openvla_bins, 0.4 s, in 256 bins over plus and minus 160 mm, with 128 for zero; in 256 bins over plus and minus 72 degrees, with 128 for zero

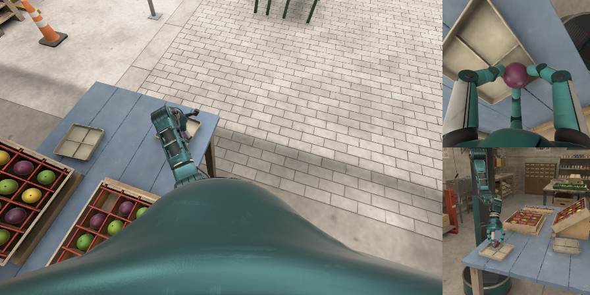R -180 -48 883, 0 47 88, -7 88 -47, 45, tips 0 -32 152, 26 15 152, -26 15 152. Base. Camera 799, 0 -47 -88

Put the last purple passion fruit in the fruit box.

127 110 92 128 128 128 50 128 129 128 127 128 128 129 127 128 128 128 128
